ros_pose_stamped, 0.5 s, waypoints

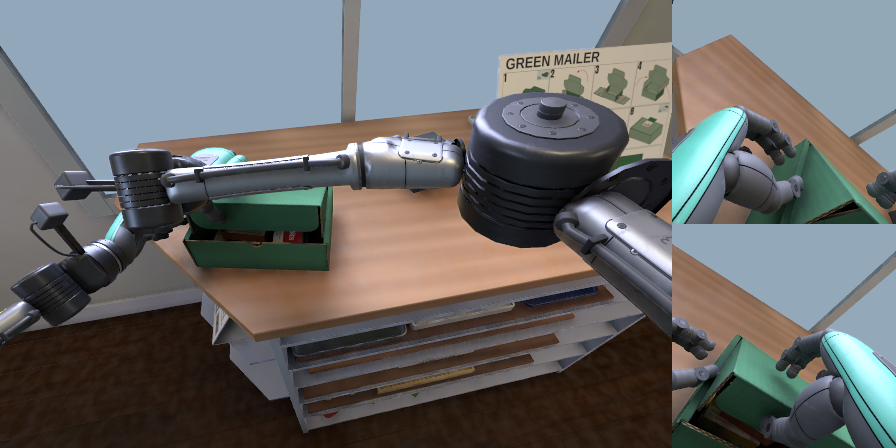R 497 182 128, 30 -2 -95, 95 -3 30, 50, tips 15 14 124, 24 79 125, 6 79 125, -10 40 66, -21 39 60. L 522 269 80, 57 -79 -23, -79 -60 11, 20, tips 17 -30 124, 24 -64 125, 6 -64 125, -10 -40 66, -22 -39 59. Base. Head 0 42. Camera 116 -1 472, 69 0 -73, 0 -100 0
right_pose: {position: {x: 0.4971, y: 0.1825, z: 0.1282}, orientation: {x: 0.711, y: 0.686, z: 0.102, w: 0.111}}
right_gripper: {position: 0.0502}
right_thumb: {thumb_x: 0.0151, thumb_y: 0.0142, thumb_z: 0.1245}
right_index: {index_x: 0.0240, index_y: 0.0794, index_z: 0.1252}
right_middle: {middle_x: 0.0064, middle_y: 0.0795, middle_z: 0.1252}
right_ring: {ring_x: -0.0101, ring_y: 0.0404, ring_z: 0.0660}
right_little: {little_x: -0.0210, little_y: 0.0387, little_z: 0.0597}
left_pose: {position: {x: 0.5222, y: 0.2695, z: 0.0796}, orientation: {x: 0.717, y: -0.317, z: 0.537, w: 0.312}}
left_gripper: {position: 0.0199}
left_thumb: {thumb_x: 0.0173, thumb_y: -0.0295, thumb_z: 0.1243}
left_index: {index_x: 0.0241, index_y: -0.0645, index_z: 0.1253}
left_middle: {middle_x: 0.0060, middle_y: -0.0644, middle_z: 0.1253}
left_ring: {ring_x: -0.0101, ring_y: -0.0396, ring_z: 0.0657}
left_little: {little_x: -0.0216, little_y: -0.0388, little_z: 0.0595}
base: {forward: 0.0000, left: 0.0000, turn_left: 0.000}
head: {pan: 0.001, tilt: 0.732}

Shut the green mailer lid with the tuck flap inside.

right_pose: {position: {x: 0.4964, y: 0.1827, z: 0.1176}, orientation: {x: 0.702, y: 0.685, z: 0.133, w: 0.144}}
right_gripper: {position: 0.0316}
right_thumb: {thumb_x: 0.0151, thumb_y: 0.0220, thumb_z: 0.1239}
right_index: {index_x: 0.0240, index_y: 0.0791, index_z: 0.1249}
right_ring: {ring_x: -0.0101, ring_y: 0.0405, ring_z: 0.0646}
right_little: {little_x: -0.0207, little_y: 0.0386, little_z: 0.0597}
left_pose: {position: {x: 0.5223, y: 0.2693, z: 0.0693}, orientation: {x: 0.722, y: -0.318, z: 0.532, w: 0.307}}
left_gripper: {position: 0.0205}
left_thumb: {thumb_x: -0.0054, thumb_y: -0.0277, thumb_z: 0.1212}
left_index: {index_x: 0.0241, index_y: -0.0651, index_z: 0.1253}
left_middle: {middle_x: 0.0060, middle_y: -0.0641, middle_z: 0.1253}
left_ring: {ring_x: -0.0101, ring_y: -0.0397, ring_z: 0.0654}
left_little: {little_x: -0.0213, little_y: -0.0389, little_z: 0.0595}
base: {forward: -0.0002, left: 0.0000, turn_left: 0.000}
